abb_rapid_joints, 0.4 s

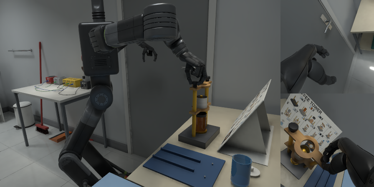R joints 103 60 -106 132 55 -91 106, 401 -265 307, 0 1 -100, 83 -55 0, 20, tips 14 28 124, 24 63 126, 6 62 125, -10 41 57, -22 41 52. L joints -20 63 44 132 66 -89 26, 324 426 345, 0 0 -100, -99 -10 0, 70, tips 15 -4 124, 24 -89 126, 6 -90 126, -10 -40 66, -22 -39 59. Torso joints 379. Base. Camera 42 -1089 503, 12 96 -27, 99 -14 -5
T_ROB_R: MoveAbsJ [102.7,60.2,-106.4,131.8,55.4,-91.3,106.5], vmax, fine, tool0;
T_ROB_R: g_MoveTo 19.8;
T_ROB_R: Set_thumb [13.7,27.7,124.1];
T_ROB_R: Set_index [23.6,62.8,125.8];
T_ROB_R: Set_middle [6.1,62.3,124.9];
T_ROB_R: Set_ring [-9.9,41.3,57.1];
T_ROB_R: Set_little [-21.8,41.1,51.8];
T_ROB_L: MoveAbsJ [-20.2,63.4,44.5,131.7,66.0,-89.2,25.8], vmax, fine, tool0;
T_ROB_L: g_MoveTo 70.2;
T_ROB_L: Set_thumb [14.9,-4.1,124.4];
T_ROB_L: Set_index [23.8,-88.9,125.9];
T_ROB_L: Set_middle [6.2,-89.7,125.7];
T_ROB_L: Set_ring [-10.2,-40.0,66.0];
T_ROB_L: Set_little [-21.5,-39.1,59.4];
Set_torso [379.4];
Set_base [0.0,0.0,0.0];

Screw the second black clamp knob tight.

T_ROB_R: MoveAbsJ [108.5,41.6,-114.3,115.3,81.8,-107.1,154.5], vmax, fine, tool0;
T_ROB_R: g_MoveTo 5.0;
T_ROB_R: Set_thumb [16.9,42.1,120.6];
T_ROB_R: Set_index [22.6,53.6,123.0];
T_ROB_R: Set_middle [5.9,55.5,122.3];
T_ROB_R: Set_ring [-9.9,42.3,56.2];
T_ROB_R: Set_little [-21.6,41.6,51.2];
T_ROB_L: MoveAbsJ [-20.2,63.3,44.4,131.6,66.0,-89.1,25.7], vmax, fine, tool0;
T_ROB_L: g_MoveTo 70.5;
T_ROB_L: Set_thumb [14.9,-4.2,124.4];
T_ROB_L: Set_index [23.8,-89.1,125.9];
T_ROB_L: Set_middle [6.1,-89.9,125.7];
T_ROB_L: Set_ring [-10.2,-40.0,65.4];
T_ROB_L: Set_little [-21.3,-39.1,59.5];
Set_base [0.0,0.2,0.0];
